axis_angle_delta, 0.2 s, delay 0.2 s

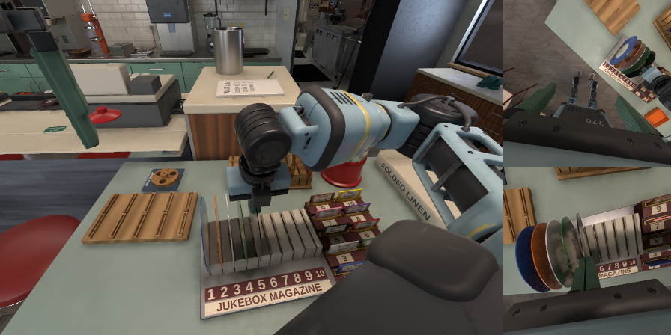R 413 -220 194, 19 -8 -98, -38 -93 0, 1. L 362 48 466, 0 0 -100, 0 -100 0, 110. Base. Head -32 38. Camera 150 -46 553, 67 -42 -62, -53 -85 0

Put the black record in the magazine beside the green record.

right position: 0.0 0.0 -0.9; gripper: 0.0
left position: 0.0 0.0 0.0
